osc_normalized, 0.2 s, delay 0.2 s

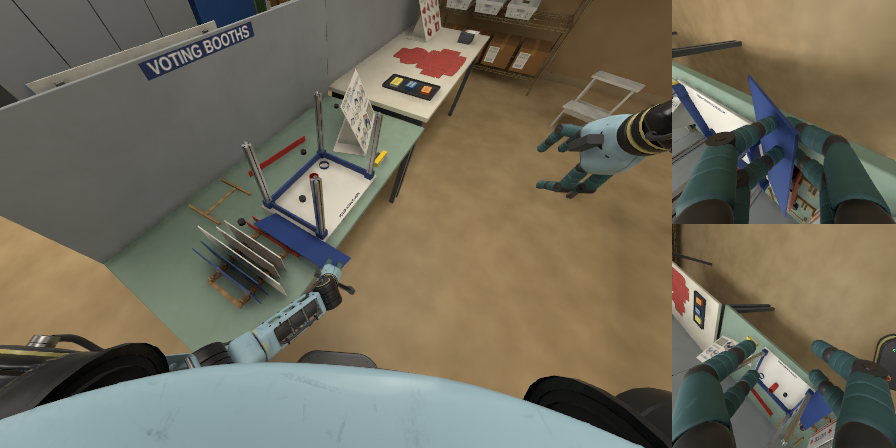R 487 -398 541, 52 -7 -85, -85 0 -52, 56, tips 19 -37 131, 19 36 131, -19 36 131, -19 -36 131. L 441 47 64, 64 3 -77, -71 40 -57, 2, tips 19 5 130, 19 -14 130, -19 -7 130, -19 10 131. Base. Camera 123 2 840, 56 4 -83, 7 -100 0

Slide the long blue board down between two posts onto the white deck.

[0.000, 0.000, 0.000, 0.000, 0.000, 0.000, -0.02, 0.000, 0.000, 0.000, 0.000, 0.000, 0.000, 0.000, 0.000, 0.000, 0.000, 0.000, 0.000, -0.002, 0.002, -0.003, -0.001, 0.005, -0.005, 1.00, 0.000, 0.000, 0.000, 0.000, 0.000, 0.000, 0.000, 0.000, 0.000, 0.000, -0.008, -0.003, 0.000, 0.000, 0.000]
